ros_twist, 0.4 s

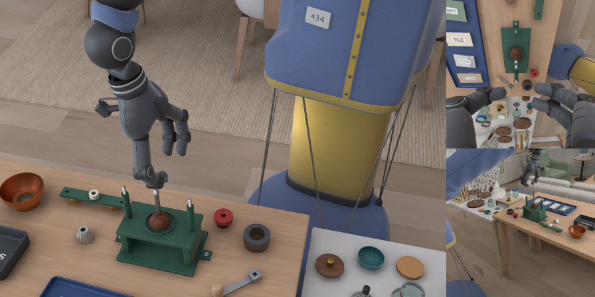R 727 -159 247, -11 26 -96, -99 -13 7, 46, tips 0 -37 163, 15 32 160, -15 31 160. Camera 1332 227 925, -68 -31 -67, -41 91 0

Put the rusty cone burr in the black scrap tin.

twist: {linear: {x: 0.030, y: -0.055, z: -0.023}, angular: {x: 0.08, y: 0.04, z: 0.10}}
gripper: {position: 0.041}
thumb: {thumb_x: 0.000, thumb_y: 0.007, thumb_z: -0.003}
index: {index_x: 0.000, index_y: -0.009, index_z: -0.002}
middle: {middle_x: 0.000, middle_y: -0.002, middle_z: -0.001}
